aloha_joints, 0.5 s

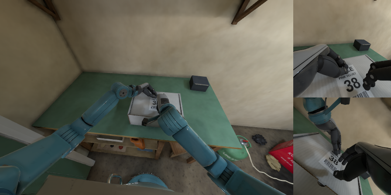R joints 29 8 -51 124 -19 -92 46, 463 -26 946, 34 4 -94, 94 4 34, 29, tips 15 24 124, 21 69 125, 5 69 125. L joints 40 20 -37 94 49 -51 48, 552 0 933, -7 -76 -64, -100 10 0, 0, tips 15 -41 124, 22 -50 126, 4 -47 123. Torso joints 311. Base. Head 6 48. Camera 145 8 1365, 67 7 -74, 10 -99 0
[0.700, 0.344, -0.654, 1.646, 0.859, -0.883, 0.846, 0.00, 0.015, -0.041, 0.124, 0.022, -0.050, 0.126, 0.004, -0.047, 0.123, 0.512, 0.143, -0.887, 2.169, -0.339, -1.614, 0.795, 0.31, 0.015, 0.024, 0.124, 0.021, 0.069, 0.125, 0.005, 0.069, 0.125, 0.311, 0.000, 0.000, 0.000, 0.105, 0.837]

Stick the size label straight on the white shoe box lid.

[0.700, 0.335, -0.659, 1.641, 0.849, -0.884, 0.850, 0.00, 0.015, -0.044, 0.123, 0.021, -0.047, 0.124, 0.004, -0.049, 0.125, 0.483, 0.352, -0.711, 2.192, -0.139, -1.458, 0.765, 0.31, 0.015, 0.024, 0.124, 0.021, 0.069, 0.125, 0.005, 0.069, 0.125, 0.310, 0.000, 0.000, 0.000, 0.107, 0.838]
